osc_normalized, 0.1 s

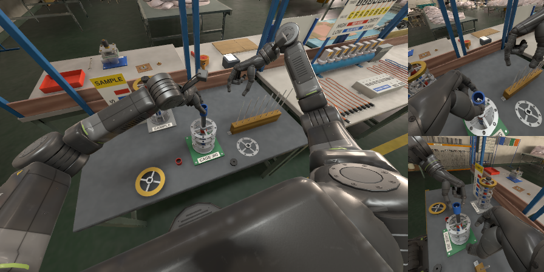R 453 -322 339, -35 35 -87, 71 71 0, 29, tips 15 16 125, 15 77 126, 6 43 74, -10 40 66, -22 39 59. L 449 -172 302, -12 -49 -87, -97 23 0, 16, tips 15 -24 124, 15 -66 126, 7 -45 64, -10 -43 57, -21 -42 52. Base. Head -21 54. Camera 65 -29 686, 53 -21 -82, -36 -93 0

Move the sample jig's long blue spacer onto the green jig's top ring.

[0.000, 0.000, 0.000, 0.000, 0.000, 0.000, 0.40, 0.000, 0.000, 0.000, 0.000, 0.000, 0.000, 0.000, 0.000, 0.000, 0.000, 0.000, 0.000, 0.000, 0.000, 0.000, -0.002, -0.006, -0.109, 0.000, 0.000, 0.000, 0.97, 0.000, 0.000, 0.000, 0.000, 0.000, 0.000, 0.000, 0.000, 0.000, -0.006, -0.005, -0.005, 0.000, 0.000, 0.000, 0.000, 0.000, 0.000, 0.000, 0.000]
